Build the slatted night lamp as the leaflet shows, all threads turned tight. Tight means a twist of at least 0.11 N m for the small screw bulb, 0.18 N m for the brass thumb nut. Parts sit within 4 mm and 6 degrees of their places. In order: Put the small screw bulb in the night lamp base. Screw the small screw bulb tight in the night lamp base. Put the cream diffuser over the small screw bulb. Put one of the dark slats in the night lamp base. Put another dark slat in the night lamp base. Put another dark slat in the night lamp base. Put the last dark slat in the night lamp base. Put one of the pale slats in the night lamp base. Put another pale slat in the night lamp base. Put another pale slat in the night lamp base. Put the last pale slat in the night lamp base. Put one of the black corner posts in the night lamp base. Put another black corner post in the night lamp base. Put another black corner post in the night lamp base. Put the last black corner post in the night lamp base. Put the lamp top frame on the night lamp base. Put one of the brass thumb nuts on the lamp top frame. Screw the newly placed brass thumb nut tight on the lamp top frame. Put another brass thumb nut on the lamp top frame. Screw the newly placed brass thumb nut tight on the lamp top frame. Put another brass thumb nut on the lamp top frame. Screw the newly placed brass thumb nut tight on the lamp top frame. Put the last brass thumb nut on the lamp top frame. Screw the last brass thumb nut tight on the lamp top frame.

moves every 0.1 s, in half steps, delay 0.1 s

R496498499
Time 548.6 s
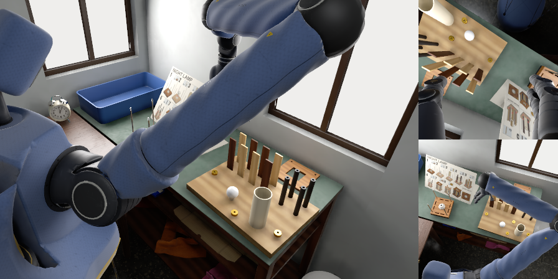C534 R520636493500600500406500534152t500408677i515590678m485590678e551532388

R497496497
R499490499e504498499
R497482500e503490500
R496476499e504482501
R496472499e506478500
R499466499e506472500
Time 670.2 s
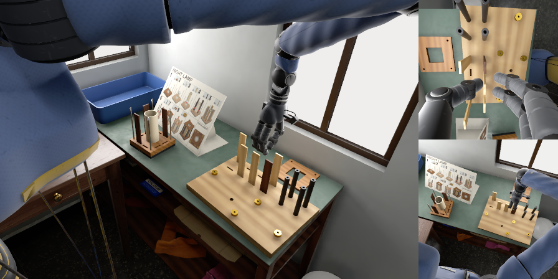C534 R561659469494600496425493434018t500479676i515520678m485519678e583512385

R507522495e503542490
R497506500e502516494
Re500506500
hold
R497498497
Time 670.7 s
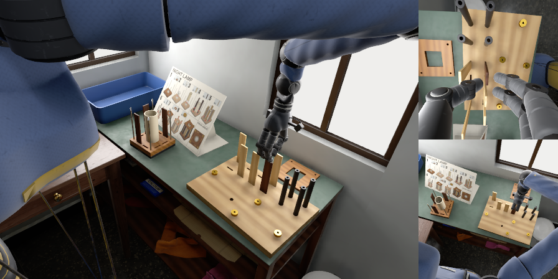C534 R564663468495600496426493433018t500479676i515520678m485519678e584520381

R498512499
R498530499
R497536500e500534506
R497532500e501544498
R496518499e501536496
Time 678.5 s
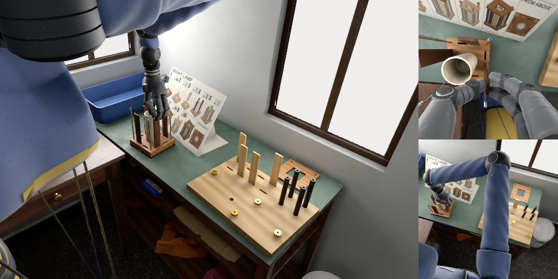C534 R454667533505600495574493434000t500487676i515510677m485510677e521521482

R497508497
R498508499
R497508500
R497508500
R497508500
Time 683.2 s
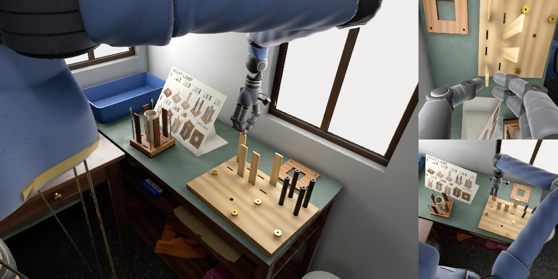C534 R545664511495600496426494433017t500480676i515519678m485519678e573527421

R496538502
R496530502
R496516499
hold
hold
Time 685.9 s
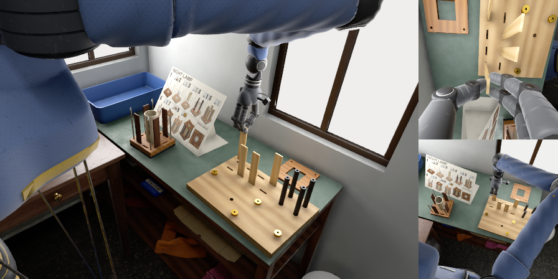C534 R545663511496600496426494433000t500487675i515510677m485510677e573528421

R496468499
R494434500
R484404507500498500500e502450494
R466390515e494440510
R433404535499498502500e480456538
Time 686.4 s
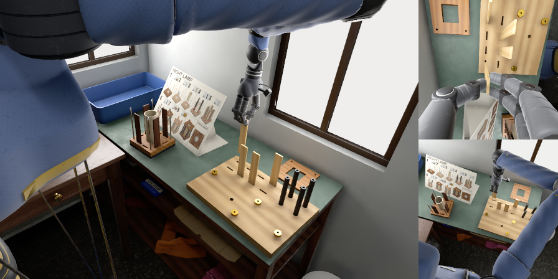C534 R543648512496600496427494432000t500487675i515510677m485510677e573517420

R403428551499496502500e464448567
R385454560e449450588
R382456564498498499500e446462588
R381460562e444484587
R383458560499498502500e444490581
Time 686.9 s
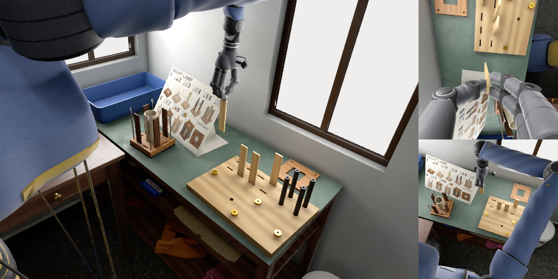C534 R519633525496600496428494431000t500487675i515510677m485510677e563507436

R381458559e438488581
R381460559500498500500e424462585
R383462560500498500500e414452585
R381460562500498500500
R381460562500498500500
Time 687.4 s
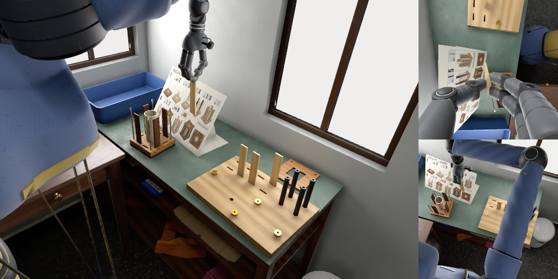C534 R485622544496600495429493430000t500487675i515510677m485510677e539497463

R385462560502498501500
R383472560502496501500e412498569
R388492557e400492570
R418546540500498500500e422520557
R455598522
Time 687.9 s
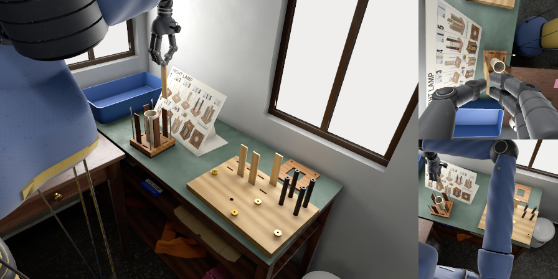C534 R457616559495600495431493428000t500487675i515510677m485510677e520495478

R485626508502498501500
R499632502
R504632495502498501500e493588515
R500622494503498500500
R498590496
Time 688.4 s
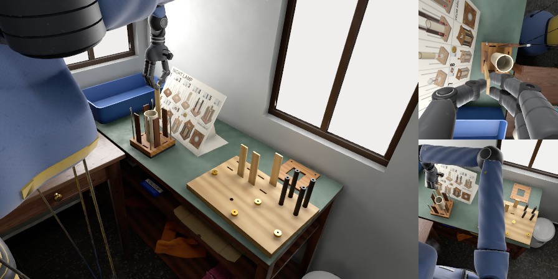C534 R451648562495600493432492427000t500487675i515510677m485510677e512515486

R498560496
R500528497
hold
hold
hold
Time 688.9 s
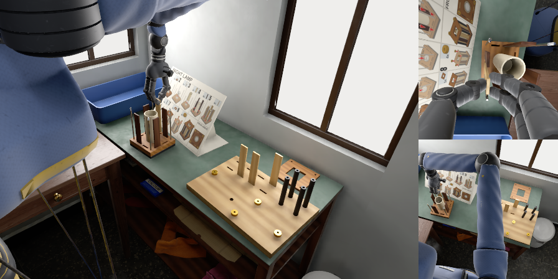C534 R451662562495600495433493426000t500487675i515510677m485510677e511524488

hold
hold
R496502499
R496504499
R496506499
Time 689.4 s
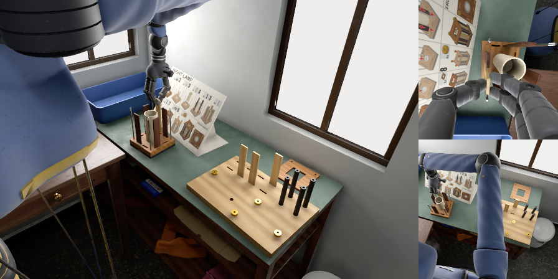C534 R451663562495600495433493426000t500487675i515510677m485510677e511525487

R496506499
R496506499
R497504500
R498504499
R498506499
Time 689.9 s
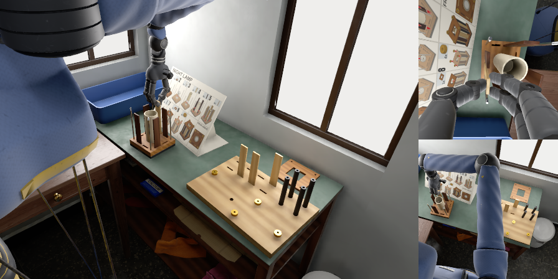C534 R451665562495600495433493427000t500487675i515510677m485510677e511526488

R497506497
R496506499
R497508500
R498508499
R497508497
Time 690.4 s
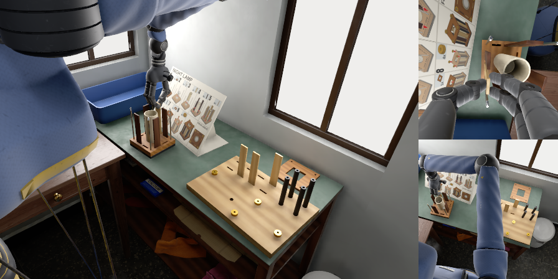C534 R451667562495600495433493427000t500487675i515510677m485510677e510528488

R496508499
R496510499
R498510499
R498508499
R497508500
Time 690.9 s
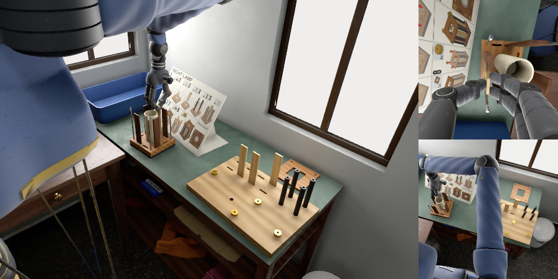C534 R451670562495600495433493426000t500487675i515510677m485510677e510530488

R497498500
hold
hold
hold
R497498497
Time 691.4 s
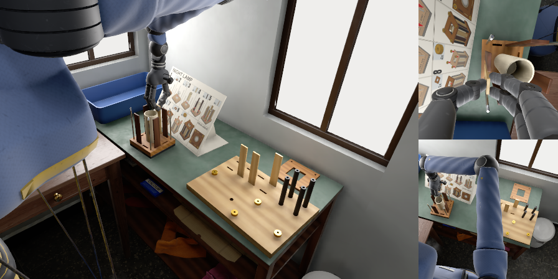C534 R451670562495600495433493426000t500488675i515510677m485510677e510530488

hold
Rt500509496i500493497m500493497
Rt500501500i500499500m500499500
Rt500499500i500501500m500501500
Rt500498500i500502500m500503500
Rt500497500i500503500m500504500
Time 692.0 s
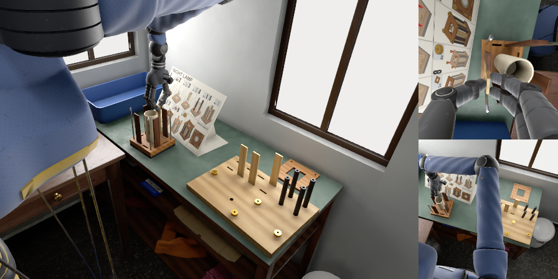C534 R451670562495600495433493426004t500486676i515512678m485512678e510530488

Rt500495500i500506500m500506500
Rt500495500i500506500m500505500
Rm500504500
hold
Rt500499501i500502501
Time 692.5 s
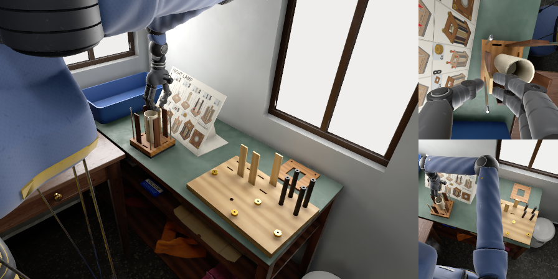C534 R451670562495600495433493426016t500480676i515518677m485518678e510530488

R497486500i500502501
R497460500i500502501
R502432494i500501500
R516408482
R540410466
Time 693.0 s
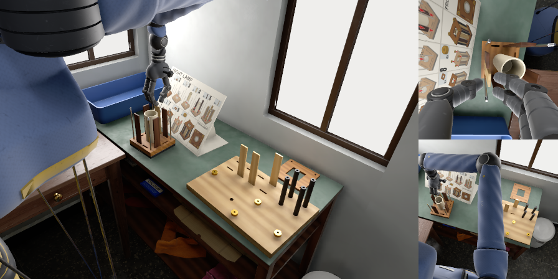C534 R452660561496600495433493426018t500479677i515520678m485519678e512525487

R572444443499502502500e578456449
R592482426499504502500e587474438
R603498420
R600504420497502500500
R602506421498504499500
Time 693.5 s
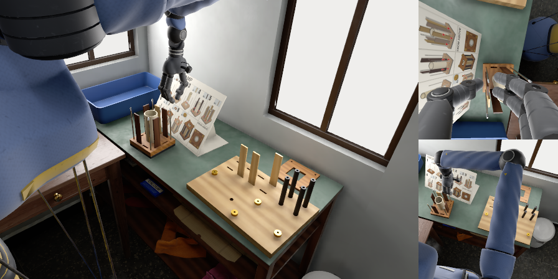C534 R474650544495600496431494428018t500479677i515520678m485519678e533514472

R597508420e582498420
R600506420500502500500e577494416
R600506420497502500500e569492417
R597508420497504500500e566500414
R599506421e562498409
